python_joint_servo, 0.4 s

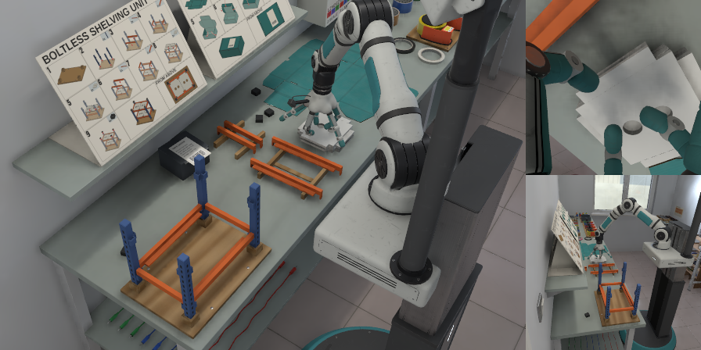R joints 42 54 89 5 42 44, 491 -363 70, -2 10 -99, 0 -99 -10, 50, tips 0 -33 134, 113 -37 129, 20 27 134, -19 26 134, -113 -37 129. Torso joints 824. Base. Camera -273 1051 1417, 41 -59 -70, -82 -57 1
arm.servo_j([0.729, 0.934, 1.559, 0.092, 0.732, 0.774])
arm.gripper.move(0.050)
arm.move_thumb(0.000, -0.033, 0.134)
arm.move_index(0.113, -0.037, 0.129)
arm.move_middle(0.020, 0.027, 0.134)
arm.move_ring(-0.019, 0.026, 0.134)
arm.move_little(-0.113, -0.037, 0.129)
torso.move(0.824)
base.move(0.000, 0.000, 0.000)

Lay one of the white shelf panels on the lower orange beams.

arm.servo_j([0.776, 1.012, 1.455, 0.089, 0.742, 0.725])
arm.gripper.move(0.049)
arm.move_middle(0.020, 0.027, 0.133)
arm.move_little(-0.114, -0.037, 0.129)
